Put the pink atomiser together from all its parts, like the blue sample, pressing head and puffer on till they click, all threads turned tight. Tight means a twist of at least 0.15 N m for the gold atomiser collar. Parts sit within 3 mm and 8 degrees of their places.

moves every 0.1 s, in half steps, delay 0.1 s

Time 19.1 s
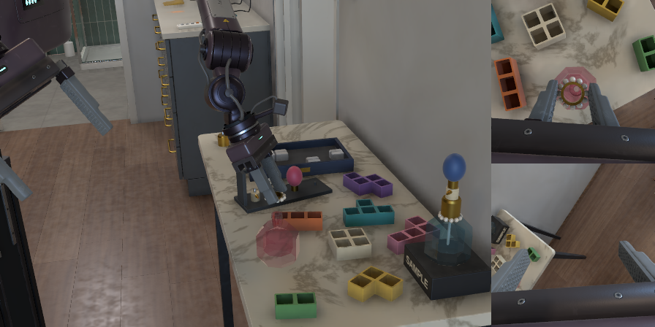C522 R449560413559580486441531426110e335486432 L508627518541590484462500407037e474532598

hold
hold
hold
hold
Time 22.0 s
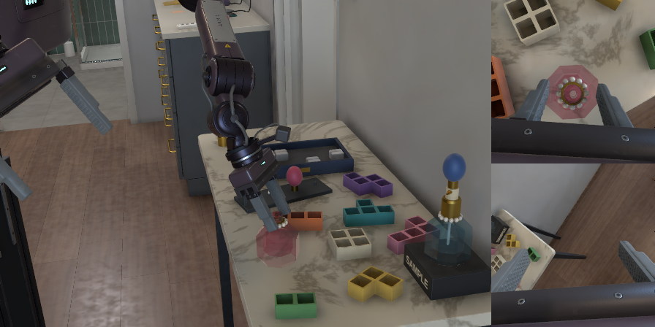C522 R449560413559580486441531426110e335486432 L508638517540590483461500408058e472537595

hold
R506514523495494497500 L499470504
R517532547490488494500 L501442510498498501497
R526546568485482491500 L509436535493482506500
R534556580482476488500 L517448564490464515500
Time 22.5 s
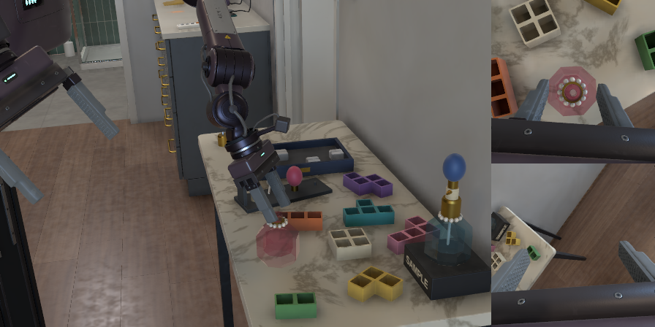C522 R451564418561578486445530422110e336487431 L509632518541590482462499408058e473535598

R536562588483474484500 L525464586487450520500
R536564590483474484500 L530482604485442523500
R536564590483474484500 L529490610485440523492
R534564590485472481500 L525494611485438523488e484494564
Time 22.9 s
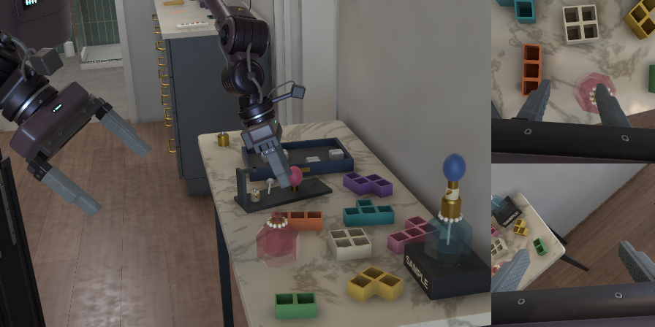C522 R459578436571569489464523410110e345492424 L514624536534593487497487401055e472533613

R534566588486472479500 L517500611488436524500
R533568586488472478500 L507508612489438522496
R534568588488472478500 L496518611491438521500
R534566590490470478500 L488526609495436520495
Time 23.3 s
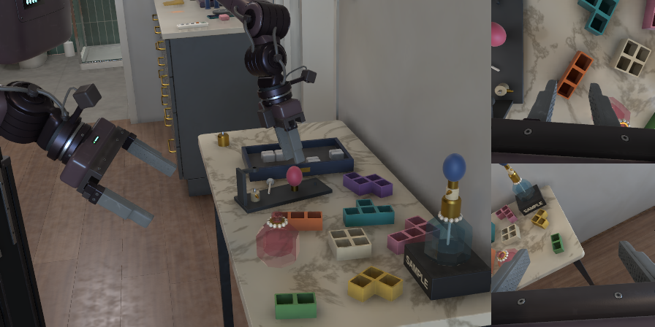C522 R467593455582558499487517402110e361509415 L518624560523597491546481413039e467532628

R532568591492470477500 L476534606497436519500
R532568591492470477500 L468542604496436518496
R532568591494470477500e565600528 L463546603498436517500
R532568589496470476500e564594537 L462546599500438516497
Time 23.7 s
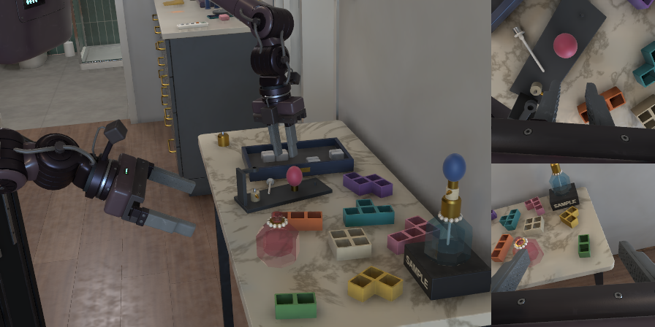C522 R475608475589544515512511401110e375533416 L513632583511599495584488447030e460535639

R531568587498470476500e559588544 L464546590504440515500
R529568585498470476500 L469546577504446514500
R525562578498472478500 L480544549502468508500
R520552567502474483500 L489540522
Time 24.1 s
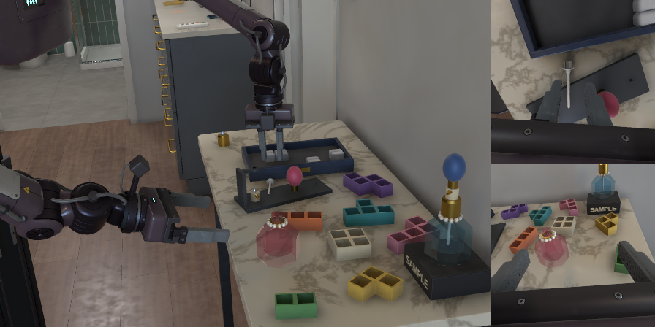C522 R482623495590527535535504407110e388552426 L506642603501600499599499490027e454538645

R513538548501482487500 L495524505
R508524529500490492500
R501510512501494496500
R499502502
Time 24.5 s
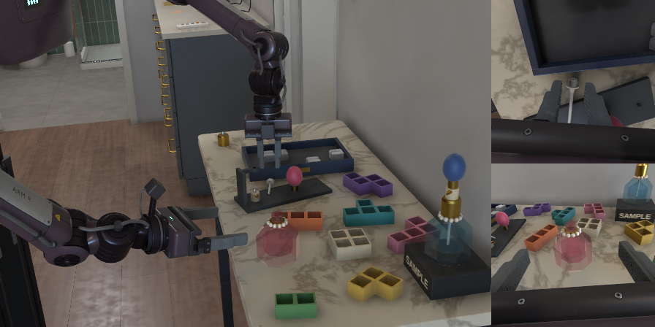C522 R486632506586518548548500413110e395563436 L505648606500600500600500494027e454540644

hold
hold
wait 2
R498500499 L497498497
R497500497
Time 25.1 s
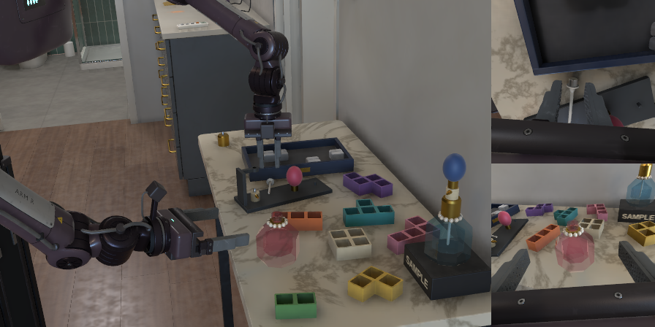C522 R486633507586517549549500413110e395563436 L505648606500600500600500494027e454540644

hold
hold
hold
L499520498504498499497
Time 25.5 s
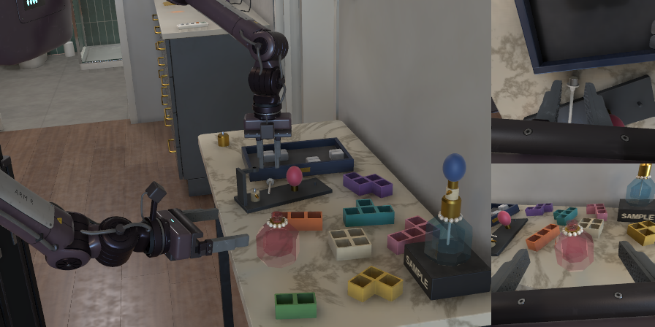C522 R486633506586517549549500413110e395563436 L505648606500600500600500494027e454540644

L499540496508498498500e518516466
L499544496506500498500e516518467
L500536500504500499500
L497522503
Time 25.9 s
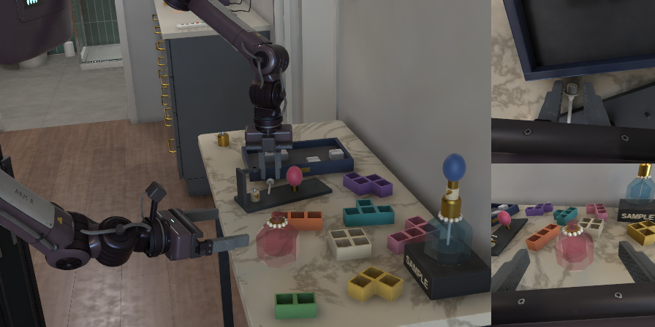C522 R486633506586517549549500413110e395563436 L505656605500600504600500494024e456543640

hold
hold
hold
hold
hold
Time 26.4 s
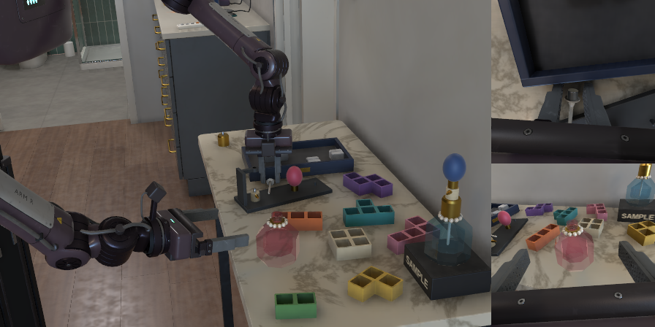C522 R486633506586517549549500413110e395563436 L505658605500600504600500495024e456544638

L498498499500500500476
hold
hold
hold
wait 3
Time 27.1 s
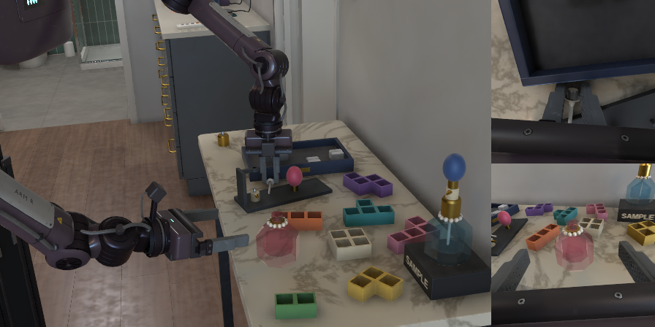C522 R486633506586517549549500413110e395563436 L505658605500600504600500495014e456544638

hold
hold
hold
L498468492
L497436482
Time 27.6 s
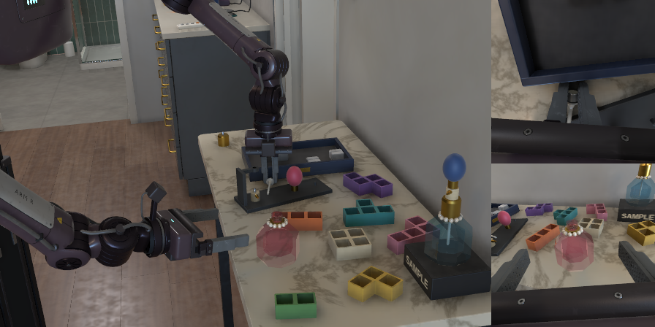C522 R486633506586517549549500413110e395563436 L505658605500600504600500495012e456544638

L497420457
L497418435498504501500
L505430426490520494500
L513448430482536486500
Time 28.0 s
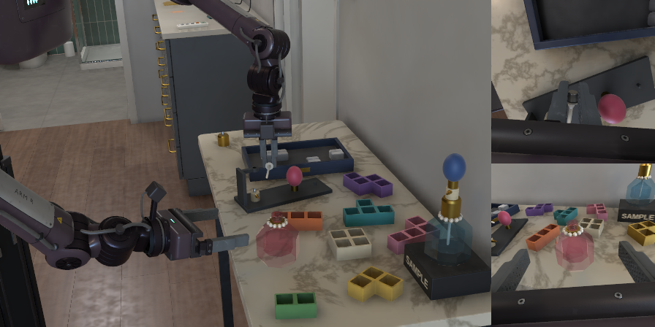C522 R486633506586517549549500413110e395563436 L505642597501600503600499493012e457539641

L518460435477548477500
L523468438476554471500
L525472438475558467500
L527472437478558462500
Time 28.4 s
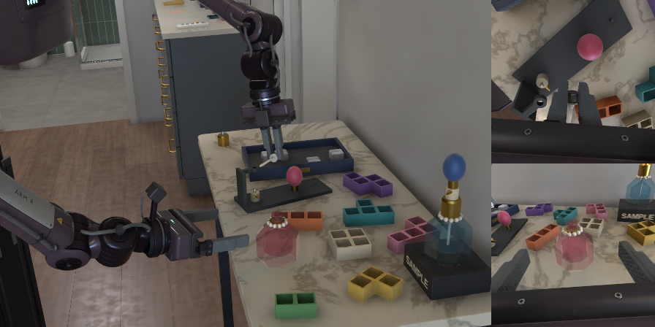C522 R486633506586517549549500413110e395563436 L509633582515598486591481462012e455536645

L526470435481554460500
L523468432482552455500e489496513
L520466428482546449500e489500511
L517464425483542444500
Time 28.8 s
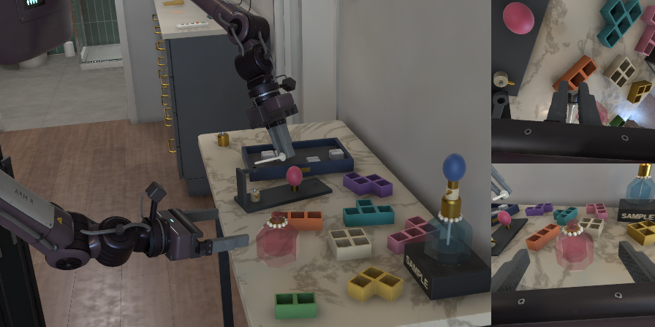C522 R486633506586517549549500413110e395563436 L515627567531587462557451435012e452535649

L510464421486534440500
L505462416489526435500
L494464417497518433500
L487464421504512431500
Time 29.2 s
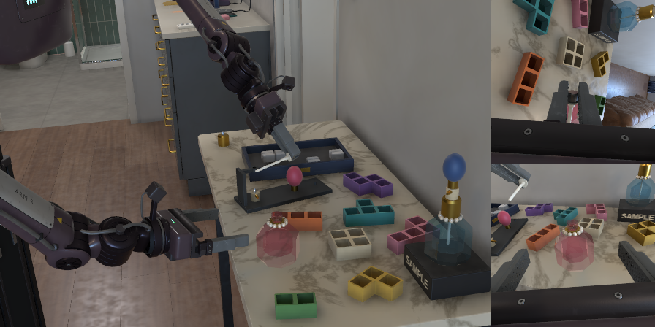C522 R486633506586517549549500413110e395563436 L519619550553563443511429431012e450539649

L481468428510510429500
L477470438514510430500e514550443
L477474446517512431500
L478476450515518432500
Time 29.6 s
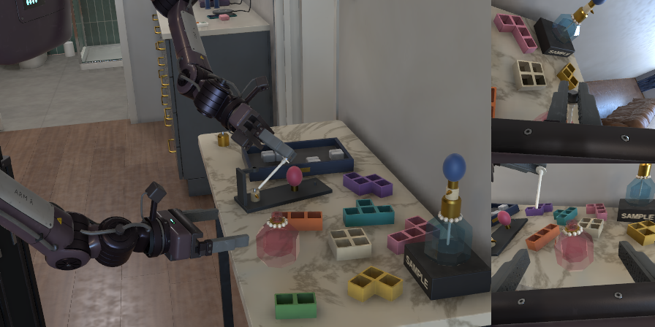C522 R486633506586517549549500413110e395563436 L515611534573534440469440427011e452549640

L475478453515522432500
L474478455516526434500
L477484461515528438500
L479494468512528445500
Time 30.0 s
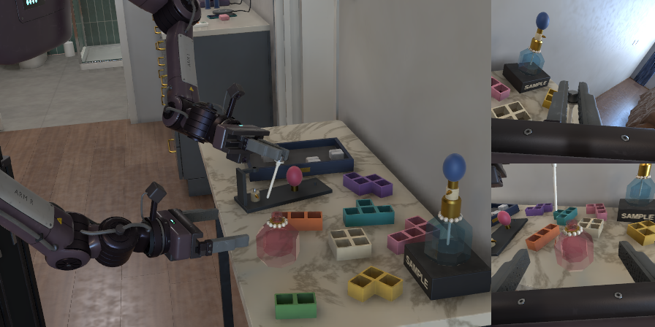C522 R486633506586517549549500413110e395563436 L511606523572505431434474430011e453557629

L484512477507520463500
L490524486504510482500
L492520494
R498498501
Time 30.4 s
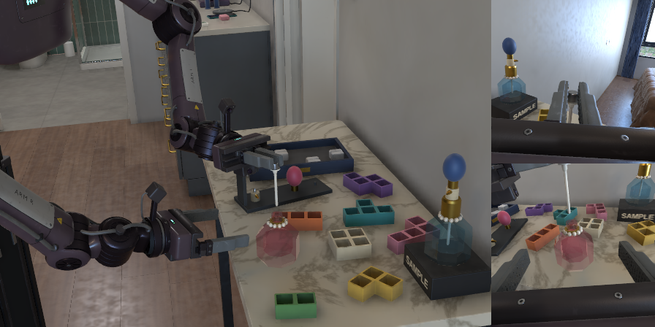C522 R486633506586517549549500413110e395563436 L508608517560490421420500440011e453561621

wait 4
R499498502
L499498502
R499498502
hold
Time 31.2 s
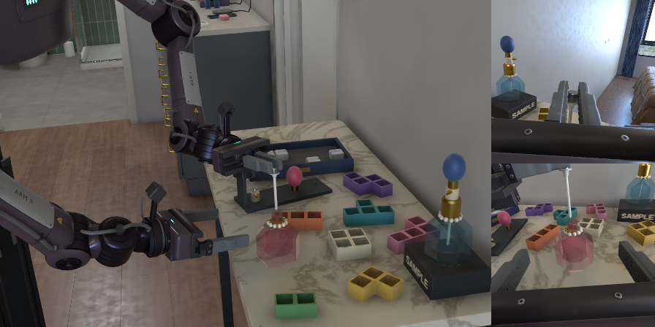C522 R486633506586517549549500413110e395563436 L507609517560490421420500440011e453561621

hold
L500502500
L499506498
L499512498
L498518501
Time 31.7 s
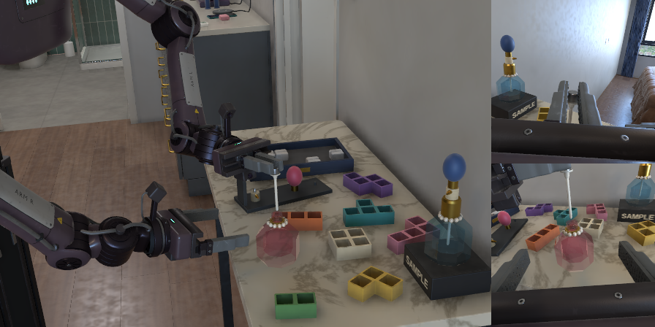C522 R486633506586517549549500413110e395563436 L508610517560490420420500440011e453562620

L499528502
L499538502e488522470
L498548501e481530460
L498554501e472536456
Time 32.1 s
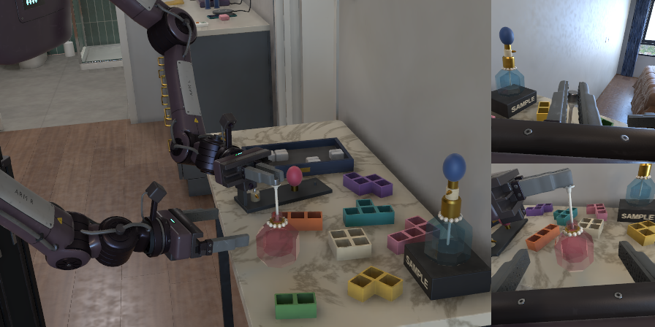C522 R486633506586517549549500413110e395563436 L508617517560490420420500440011e451566616

L496550501e470534458
L499538502e473526462
R499498502 L499528502
L499520502
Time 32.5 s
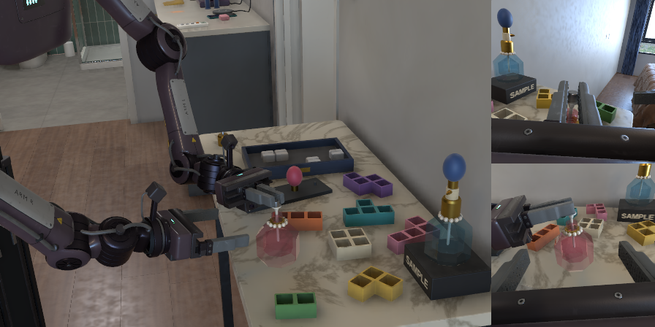C522 R486633506586517549549500413110e395563436 L508627517560490420420500440011e445572607

L498512501
hold
hold
hold
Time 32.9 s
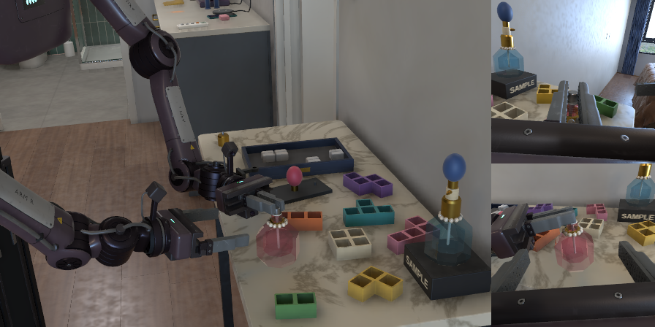C522 R486633506586517549549500413110e395563437 L508630517560490421420500440011e442574603

L499500502500500500517
hold
hold
hold
hold
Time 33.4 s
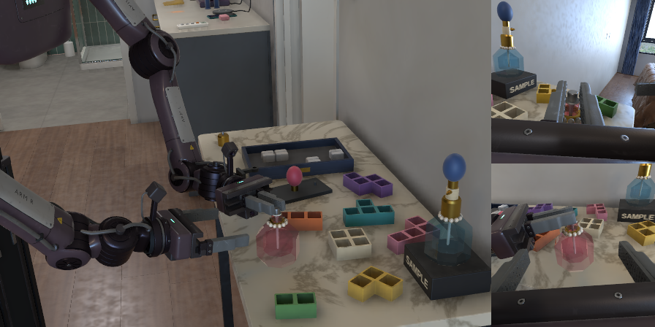C522 R486633506586517549549500413110e395563437 L508631517560490421420500440023e442575603

hold
hold
hold
L492468508
L485444523
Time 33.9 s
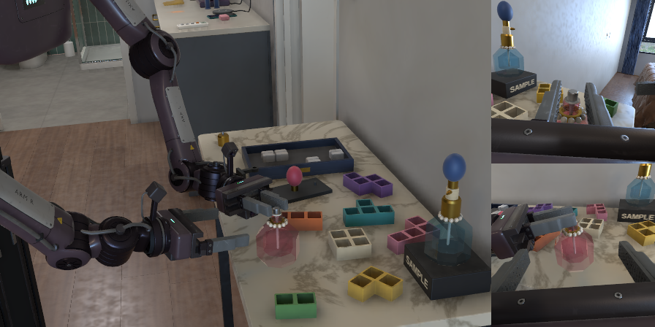C522 R486633506586517549549500413110e395563436 L507630517560490421420500440028e442575603

L473446555505494505500
L462460583511486510503
L468480604521476517500
R499500502499500502494 L479500615530464527504e497440598
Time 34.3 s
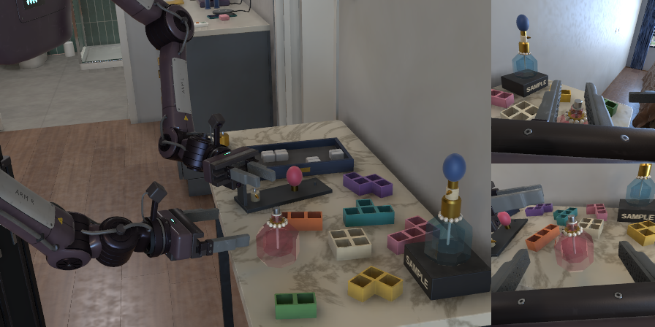C522 R487633506586517549549500413110e395563436 L502620531567499425425500433028e449564624

R515518510496500507500 L485510622532458535500e488440588
R534538520493500512488 L483512624529458538500e480444580
R546550527492500517500 L482514627525458541500e474444573
R549552530490500517485 L482514627524456543504e472442565
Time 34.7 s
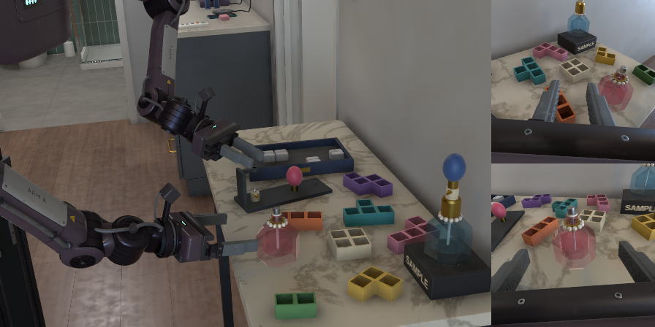C522 R491639509584525548550500413109e398564439 L498622558581534453449501414032e446551645

R545544527491500515500 L480514625520456544500
R539532523 L477514622516456545500
R532522518497500505500 L475512610511460543500
R527514518499500502500 L478512597506464538500
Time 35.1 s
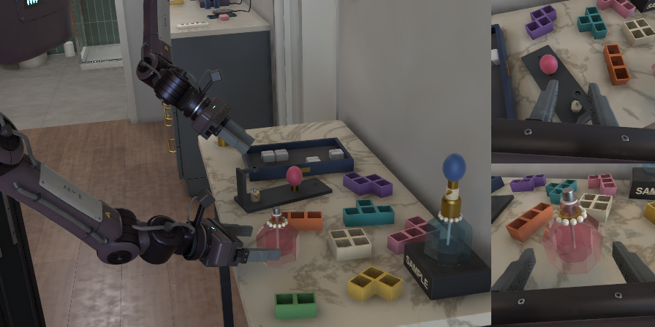C522 R501648515582534547550500413095e406568448 L493625585574566486479502402036e438537659

R529510515500500500497 L479512592503466536503
R529512517 L477514601495464535500
R527510516 L475516614484458533500
R515504509 L472518619480458532500
